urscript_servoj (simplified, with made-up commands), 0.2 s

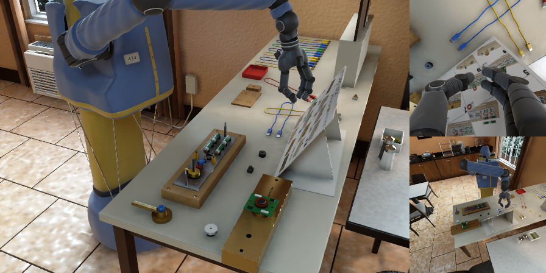R joints 121 7 -107 88 -70 20 102, 819 158 173, 21 10 -97, 31 94 16, 13, tips 0 -18 176, 15 17 178, -15 18 178. Torso joints 485. Base. Camera 1474 -1033 816, -58 62 -52, 74 68 -1
servoj([2.1080, 0.1202, -1.8689, 1.5365, -1.2224, 0.3424, 1.7872])
rq_move(232)
set_thumb([0.000, -0.018, 0.176])
set_index([0.015, 0.017, 0.178])
set_middle([-0.015, 0.018, 0.178])
set_torso([0.485])
set_base([0.000, 0.000, 0.0000])

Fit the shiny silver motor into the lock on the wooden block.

servoj([2.1074, 0.1194, -1.8691, 1.5354, -1.2223, 0.3424, 1.7868])
set_thumb([0.000, -0.018, 0.177])
set_middle([-0.015, 0.017, 0.178])
set_base([-0.018, 0.060, -0.0013])
